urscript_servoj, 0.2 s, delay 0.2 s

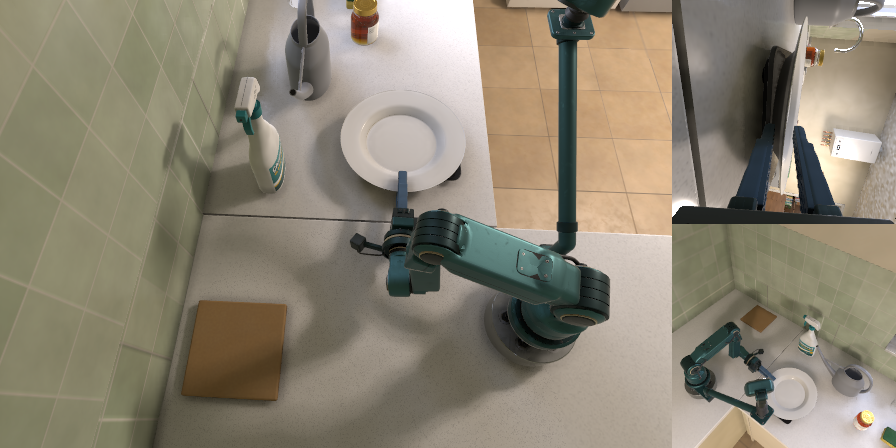R joints 13 65 126 -102 82 -79, 230 -273 40, -3 -99 -17, 0 -17 99, 20. Camera 316 175 793, 5 -42 -91, -100 -6 -3
servoj([0.2186, 1.1328, 2.1959, -1.7831, 1.4397, -1.3868])
rq_move(192)

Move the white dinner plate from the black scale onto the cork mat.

servoj([0.2432, 1.1453, 2.1839, -1.8070, 1.4462, -1.3874])
rq_move(255)
